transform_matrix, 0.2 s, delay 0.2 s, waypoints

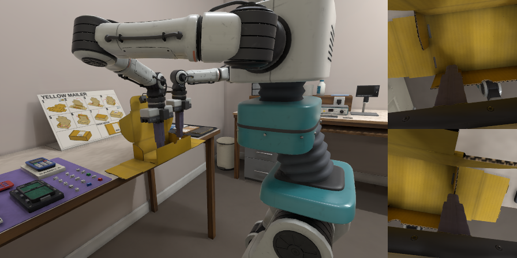R 488 -66 60, 6 0 -100, 5 -100 0, 0. L 442 103 46, -2 0 -100, 4 -100 0, 0. Base. Camera -99 615 300, 58 -78 -23, -81 -59 -4
right matrix: 0.997 0.047 0.058 0.488 0.047 -0.999 0.000 -0.066 0.058 0.002 -0.998 0.060; gripper: 0.000
left matrix: 0.999 0.041 -0.022 0.442 0.041 -0.999 0.003 0.103 -0.022 -0.004 -1.000 0.046; gripper: 0.000
base: 0.000 0.000 0.000

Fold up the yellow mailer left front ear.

right matrix: 0.997 0.053 0.057 0.488 0.053 -0.999 0.003 -0.068 0.057 0.000 -0.998 0.047
left matrix: 0.999 0.040 -0.032 0.442 0.040 -0.999 0.000 0.103 -0.032 -0.001 -0.999 0.086
base: 0.000 0.000 0.001
